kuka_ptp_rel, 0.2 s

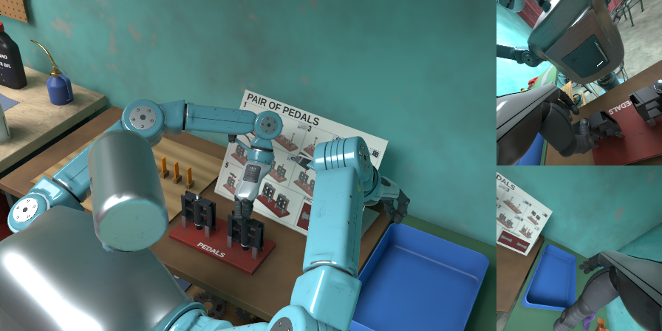R joints 26 135 25 106 120 -79 44, 422 -340 361, 0 0 -100, 97 -26 0, 96, tips 15 -12 123, 21 106 124, 4 106 125. L joints 128 1 -119 57 160 -95 -110, 495 10 127, 0 1 -100, 91 41 1, 13, tips 18 -27 107, 17 -67 108, 6 -43 71. Torso joints 188. Base. Camera -293 -671 1067, 61 52 -60, 66 -75 1

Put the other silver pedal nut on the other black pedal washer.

R: PTP_REL {A1 0.05, A2 -0.04, A3 -0.04, A4 0.05, A5 -0.02, A6 0.00, A7 0.01}
L: PTP_REL {A1 -1.37, A2 10.71, A3 7.71, A4 13.67, A5 -7.95, A6 15.81, A7 24.47}
L: GRIP(13.7)
L: SET_thumb({thumb_x -0.4, thumb_y 0.5, thumb_z -1.0})
L: SET_middle({middle_x 0.0, middle_y 0.1, middle_z 0.9})
